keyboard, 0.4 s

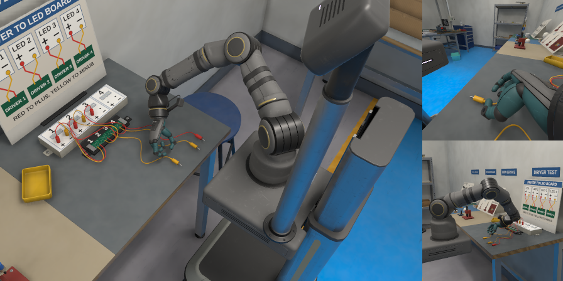R -57 1088 809, 53 75 -40, -60 0 -80, 11, tips 14 23 90, 14 56 92, 6 37 62. Base. Camera 1117, 6 78 62, 100 -7 0

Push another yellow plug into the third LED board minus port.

> d7 f8 s6 q1
